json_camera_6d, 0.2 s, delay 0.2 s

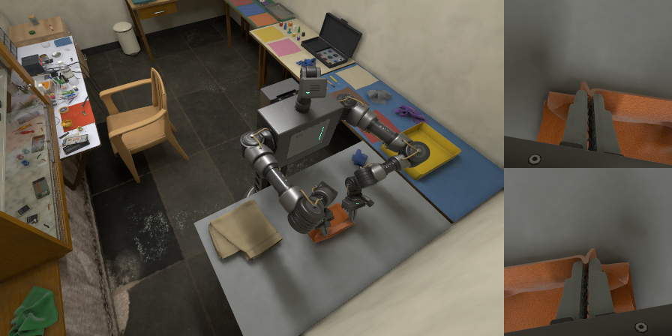R 364 321 1206, 33 82 47, -86 47 -19, 4. L 516 262 1248, 9 91 40, -93 22 -31, 4. Base. Camera 2038, 1 -56 -83
{"right": {"position": [0.364, 0.321, 1.206], "rotation": [0.379, 0.342, -0.860, -0.863, 0.467, -0.194], "gripper": 0.004}, "left": {"position": [0.516, 0.262, 1.248], "rotation": [0.369, 0.341, -0.865, -0.925, 0.222, -0.307], "gripper": 0.004}, "base": [0.000, 0.000, 0.000]}

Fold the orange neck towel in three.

{"right": {"position": [0.371, 0.332, 1.198], "rotation": [0.379, 0.340, -0.861, -0.861, 0.470, -0.194], "gripper": 0.000}, "left": {"position": [0.522, 0.272, 1.240], "rotation": [0.367, 0.340, -0.866, -0.926, 0.219, -0.307], "gripper": 0.000}, "base": [-0.014, 0.000, 0.000]}
